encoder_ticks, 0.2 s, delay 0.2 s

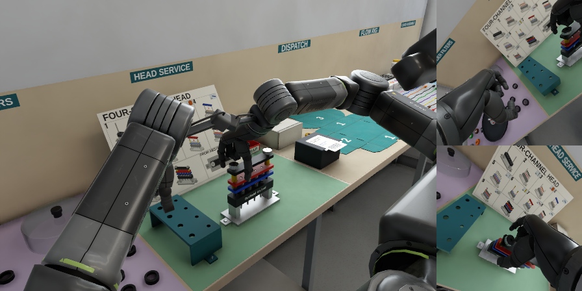R joints 113 17 -85 101 69 -92 84, 507 21 999, 0 2 -100, 100 -1 0, 50, tips 15 2 124, 15 91 126, 7 44 74, -10 40 66, -21 39 59. L joints 121 69 -80 120 88 -85 43, 443 269 1053, 0 0 -100, -99 17 0, 16, tips 17 -25 106, 17 -69 107, 6 -43 74, -10 -41 66, -22 -39 60. Torso joints 198. Base. Camera 3 489 1390, 70 -58 -43, -65 -76 -4
3335,2237,1080,3195,2833,1007,3004,50,15,2,124,15,91,126,7,44,74,-10,40,66,-21,39,59,3425,2834,1139,3419,3049,1076,2537,16,17,-25,106,17,-69,107,6,-43,74,-10,-41,66,-22,-39,60,198,0,0,2048

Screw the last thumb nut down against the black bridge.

3349,2225,1092,3189,2848,990,3004,50,16,3,124,15,91,125,7,43,73,-10,40,66,-21,39,60,3425,2834,1139,3419,3049,1076,2537,16,17,-25,106,17,-69,107,6,-43,74,-10,-41,66,-22,-39,60,198,0,0,2048
